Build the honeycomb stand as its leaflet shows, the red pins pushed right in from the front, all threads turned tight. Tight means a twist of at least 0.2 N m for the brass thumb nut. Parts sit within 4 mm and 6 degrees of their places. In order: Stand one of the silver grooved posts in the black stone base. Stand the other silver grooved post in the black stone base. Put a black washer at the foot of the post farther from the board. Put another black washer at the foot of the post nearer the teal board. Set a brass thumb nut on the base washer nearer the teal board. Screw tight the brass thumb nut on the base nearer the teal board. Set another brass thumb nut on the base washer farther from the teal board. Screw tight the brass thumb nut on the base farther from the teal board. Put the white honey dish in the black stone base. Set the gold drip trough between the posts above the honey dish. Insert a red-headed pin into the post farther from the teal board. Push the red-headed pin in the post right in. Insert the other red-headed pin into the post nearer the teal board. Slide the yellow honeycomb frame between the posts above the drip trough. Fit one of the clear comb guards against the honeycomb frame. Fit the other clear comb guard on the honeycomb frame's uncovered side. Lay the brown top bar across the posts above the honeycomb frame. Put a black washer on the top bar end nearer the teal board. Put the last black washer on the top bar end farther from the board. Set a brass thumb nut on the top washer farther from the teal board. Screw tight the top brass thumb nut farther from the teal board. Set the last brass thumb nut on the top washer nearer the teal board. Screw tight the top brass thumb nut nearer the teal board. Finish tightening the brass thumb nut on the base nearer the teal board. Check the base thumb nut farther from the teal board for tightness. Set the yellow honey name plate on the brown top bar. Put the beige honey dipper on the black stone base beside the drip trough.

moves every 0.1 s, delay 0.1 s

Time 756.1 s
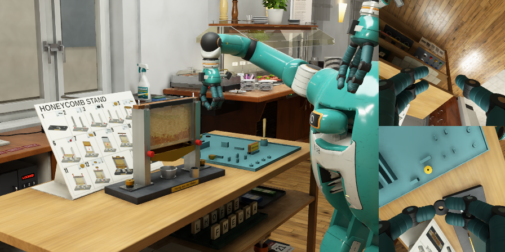C512 R519570675500600500551500414011t500483631i512512631m488511631e559521736 L589534514473596498498497400038t500528646i512473646m488473647e665517495

R484467466500493500500
R484465465500493501500
R484465465500493500500
R484466465500493500500
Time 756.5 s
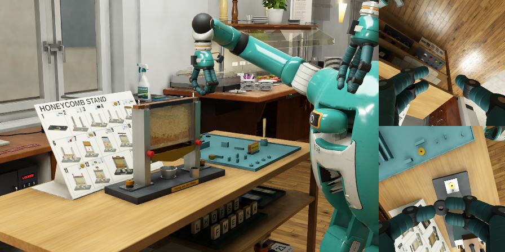C512 R511553657500600500560500420011t500483631i512512631m488511631e545514717 L589534514473596498498497400038t500528646i512473646m488473647e665517495

R485468466500494500500
R486473469500495500500e492482464
R491490480500496501500e498485478
R496507492500498501500e501496496
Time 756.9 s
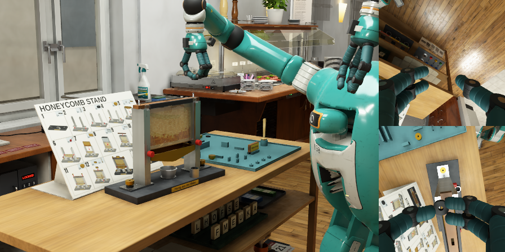C512 R505540643501600500567499426011t500483631i512512631m488511631e541508702 L588534514473596498498497400038t500528646i512473646m488473647e665517495

R498510499
R499504501
R500502500
hold
